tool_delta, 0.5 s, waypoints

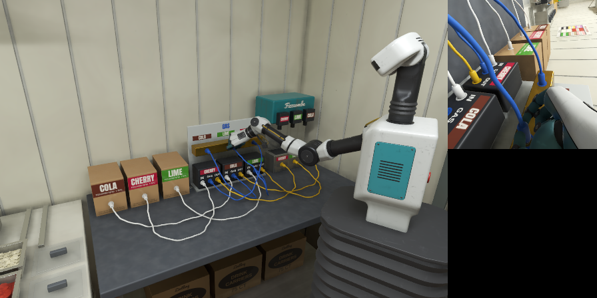R 45 546 1458, -32 72 62, -88 1 -47, 4, tips 19 33 107, 18 58 108, 7 45 62, -10 43 56, -22 42 51. Base. Camera 753, 0 35 94, 100 0 0

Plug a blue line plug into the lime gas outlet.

R489500506500489500496t501515492i503486491m500500500r500500500l501500501 B500500500
